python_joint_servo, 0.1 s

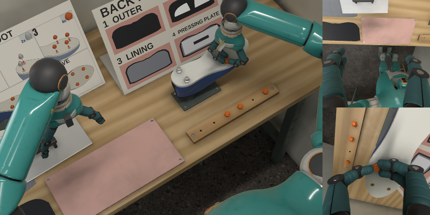R joints 101 74 -60 89 95 -98 14, 557 -303 138, 1 0 -100, 91 42 1, 7, tips 0 -13 129, 12 10 131, -12 12 131. L joints 137 74 -69 93 -61 116 -32, 455 224 358, 0 0 -100, 0 -100 0, 126, tips 0 75 145, 12 -74 147, -12 -74 147. Torso joints 392. Base. Camera -151 303 1386, 46 -24 -85, -52 -86 -4
right.servo_j([1.766, 1.298, -1.053, 1.552, 1.656, -1.717, 0.242])
right.gripper.move(0.007)
right.move_thumb(0.000, -0.013, 0.129)
right.move_index(0.012, 0.010, 0.131)
right.move_middle(-0.012, 0.012, 0.131)
left.servo_j([2.398, 1.295, -1.208, 1.620, -1.069, 2.017, -0.566])
left.gripper.move(0.126)
left.move_thumb(0.000, 0.075, 0.145)
left.move_index(0.012, -0.074, 0.147)
left.move_middle(-0.012, -0.074, 0.147)
torso.move(0.392)
base.move(0.000, 0.000, 0.000)

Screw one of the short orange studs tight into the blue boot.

right.servo_j([1.766, 1.295, -1.069, 1.548, 1.659, -1.709, 0.750])
right.gripper.move(0.000)
right.move_thumb(0.000, -0.009, 0.127)
right.move_index(0.012, 0.005, 0.128)
right.move_middle(-0.012, 0.006, 0.128)
left.servo_j([2.388, 1.296, -1.212, 1.626, -1.071, 2.008, -0.567])
torso.move(0.395)
